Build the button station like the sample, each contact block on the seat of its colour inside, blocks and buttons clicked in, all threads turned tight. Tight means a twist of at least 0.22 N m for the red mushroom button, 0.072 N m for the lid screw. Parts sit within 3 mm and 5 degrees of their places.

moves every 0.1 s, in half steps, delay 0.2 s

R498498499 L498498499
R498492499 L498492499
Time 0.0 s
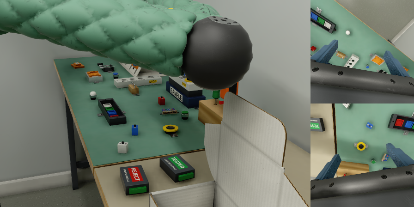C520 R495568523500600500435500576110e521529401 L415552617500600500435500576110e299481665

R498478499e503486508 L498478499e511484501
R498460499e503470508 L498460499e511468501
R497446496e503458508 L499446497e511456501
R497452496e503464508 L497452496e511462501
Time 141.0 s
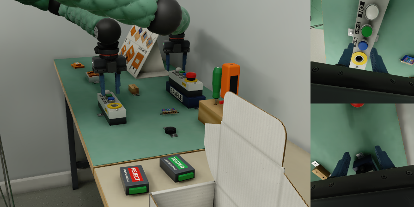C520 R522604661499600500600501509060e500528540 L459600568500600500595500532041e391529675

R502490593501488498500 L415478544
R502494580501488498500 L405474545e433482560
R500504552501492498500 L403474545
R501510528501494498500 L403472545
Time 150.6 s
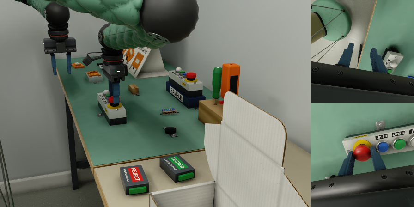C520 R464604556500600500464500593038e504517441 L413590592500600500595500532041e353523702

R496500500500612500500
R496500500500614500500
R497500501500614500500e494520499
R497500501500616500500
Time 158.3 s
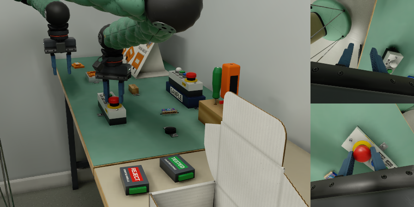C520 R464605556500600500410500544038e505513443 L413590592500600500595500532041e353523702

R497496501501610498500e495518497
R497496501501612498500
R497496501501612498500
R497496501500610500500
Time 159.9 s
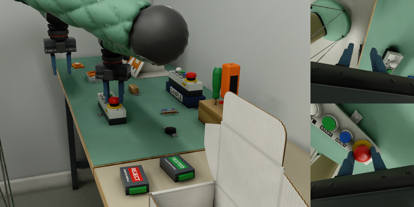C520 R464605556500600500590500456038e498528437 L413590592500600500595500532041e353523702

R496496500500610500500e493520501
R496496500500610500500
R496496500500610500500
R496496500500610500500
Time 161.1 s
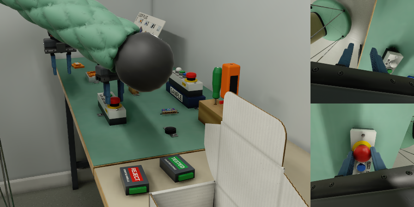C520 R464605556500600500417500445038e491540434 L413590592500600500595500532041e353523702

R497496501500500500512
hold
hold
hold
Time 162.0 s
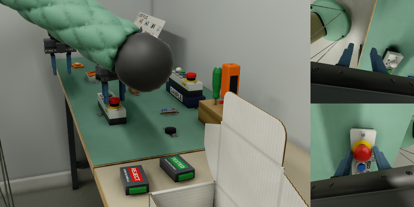C520 R464605556500600500427500432050e492539434 L413590592500600500595500532041e353523702

R497496501500388500500
R496496500500388500500e515478510
R498496499500390500500
R498496499500390500500
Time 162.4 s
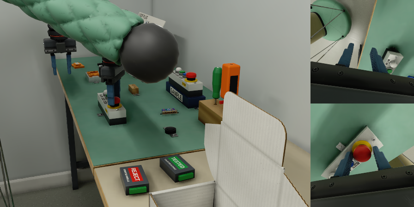C520 R464605556500600500498500400050e495534436 L413590592500600500595500532041e353523702

R497498501500388500500
R497498501500388500500e514480512
R497498501500390500500
R497496501500390500500
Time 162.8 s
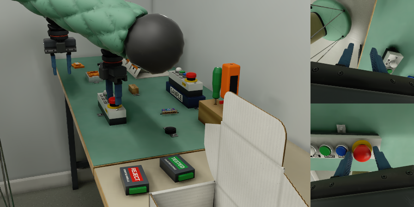C520 R464605556500600500570500429050e498530437 L413590592500600500595500532041e353523702

R497496501500388500500
R496496498500392500500e512480511
R498496499500426500500
R497496501500464500500
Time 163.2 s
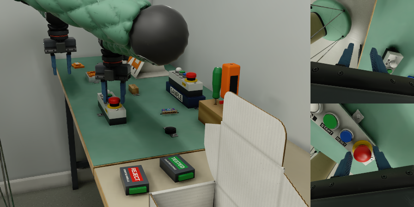C520 R464605556500600500600500499050e500526438 L413590592500600500595500532041e353523702

hold
R496498500500500500460
R496498498500502500460
R498498499500500500460
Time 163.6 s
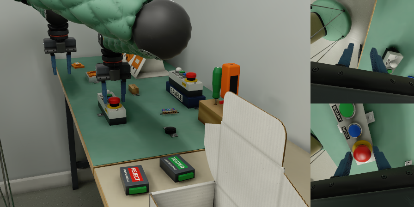C520 R464605556500600500597500524050e500525439 L413590592500600500595500532041e353523702

R497496501500500500460
R497496501500504500490
R497496501500534500490
R497496501500574500490
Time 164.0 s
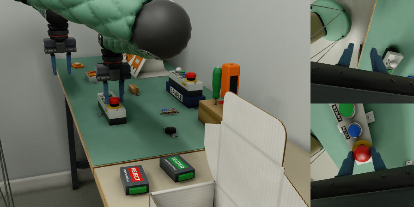C520 R464605556500600500597500524038e500525438 L413590592500600500595500532041e353523702

R497496501500598500500
R497496501500602500500e495516502
R497496501500602500500
R497496501500606500500
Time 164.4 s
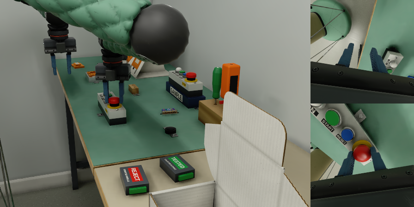C520 R464605556500600500596500472038e498528437 L413590592500600500595500532041e353523702

R497496501500606500500
R497496501500600500500
R497496501500582500500e495514502
R497496501500556500500
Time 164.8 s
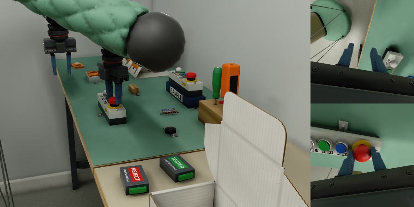C520 R464605556500600500551500414038e496533436 L413590592500600500595500532041e353523702

R497496501500538500500
R497496501500532500500
R497496501500532500500
R497496501500532500500
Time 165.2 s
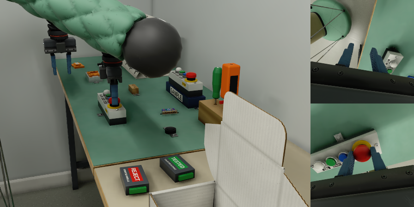C520 R464605556500600500514500401038e495534436 L413590592500600500595500532041e353523702

R497496501500532500500
R497496501500532500500
R497496501500534500500
R497496501500534500500
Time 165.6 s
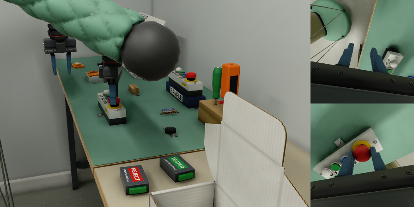C520 R464605556500600500491500400038e494536435 L413590592500600500595500532041e353523702

R497496501500532500500e502504505
R497496501500532500500
R497496501500532500500
R497496501500498500500
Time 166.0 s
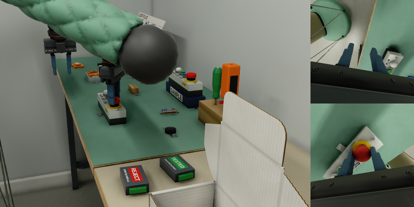C520 R464605556500600500468500405038e494536435 L413590592500600500595500532041e353523702

hold
hold
hold
hold
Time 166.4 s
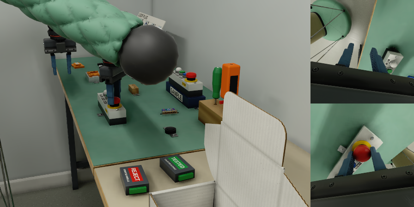C520 R464605556500600500465500406038e494537435 L413590592500600500595500532041e353523702

R497498501500504500500
R497498501500510500500
R497498501500510500500
hold
hold
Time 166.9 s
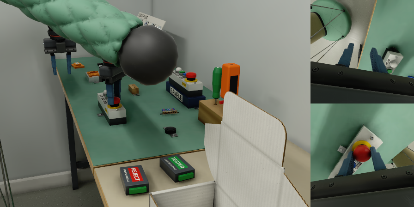C520 R464605556499600500462500407038e494537435 L413590592500600500595500532041e353523702

R497498501501504498514
hold
hold
hold
R496492498500500500503
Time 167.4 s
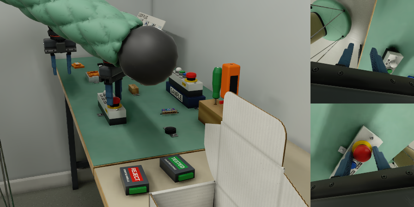C520 R464606556500600500461500408052e494537435 L413590592500600500595500532041e353523702

R496474498
R498452499500500500530
R497426501
R497406501e518466509
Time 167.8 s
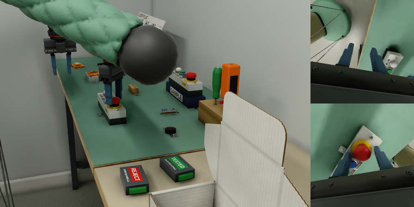C520 R464603556500600500461500408066e494536434 L413590592500600500595500532041e353523702

R497400501
R497408501
R497424501
R496446500
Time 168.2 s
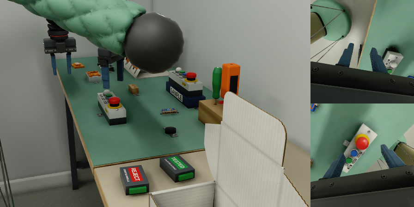C520 R464585556500600500461500408085e497528435 L413590592500600500595500532041e353523702

R496472500
R496490500
hold
hold
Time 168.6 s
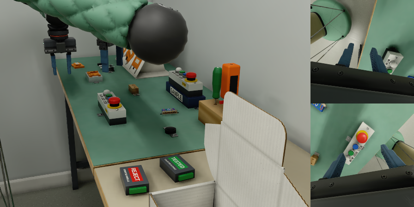C520 R464576556500600500461500408085e498527436 L413590592500600500595500532041e353523702

hold
hold
hold
hold
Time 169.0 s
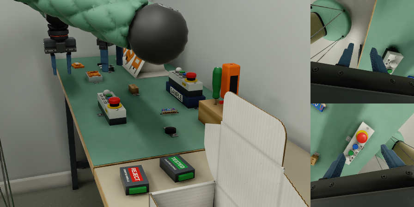C520 R464576556500600500461500408085e498527436 L413590592500600500595500532041e353523702

hold
hold
hold
hold
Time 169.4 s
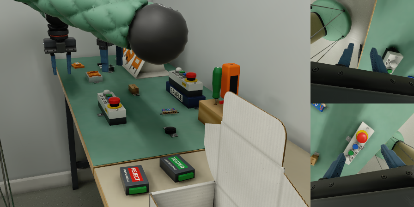C520 R464576556500600500461500408085e498527436 L413590592500600500595500532041e353523702

done
